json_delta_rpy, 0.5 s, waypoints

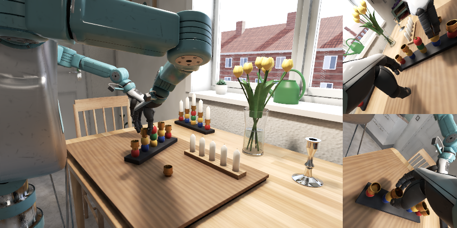R 433 -11 125, 0 -1 -100, -13 99 -1, 35, tips 15 22 125, 24 72 125, 6 72 126. L 519 160 124, 0 0 -100, -64 76 0, 52, tips 15 -13 124, 24 -80 126, 6 -80 125. Base. Camera 19 -706 374, 60 77 -23, 79 -62 0

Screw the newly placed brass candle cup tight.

{"right": {"position": {"x": -1.0, "y": 0.0, "z": 0.0}, "rotation": {"roll": 0.2, "pitch": 0.1, "yaw": 50.3}, "grip": 0.37, "thumb": {"thumb_x": -0.1, "thumb_y": 0.1, "thumb_z": 0.0}, "index": {"index_x": 0.0, "index_y": 0.1, "index_z": 0.0}, "middle": {"middle_x": 0.0, "middle_y": -0.1, "middle_z": 0.0}}, "left": {"position": {"x": 0.0, "y": 0.5, "z": 0.1}, "thumb": {"thumb_x": 0.1, "thumb_y": 0.1, "thumb_z": 0.0}, "index": {"index_x": 0.0, "index_y": -0.6, "index_z": -0.6}, "middle": {"middle_x": 0.1, "middle_y": -0.2, "middle_z": 0.0}}, "base": {"forward": -0.1, "left": 0.1, "turn_left": 0.0}}
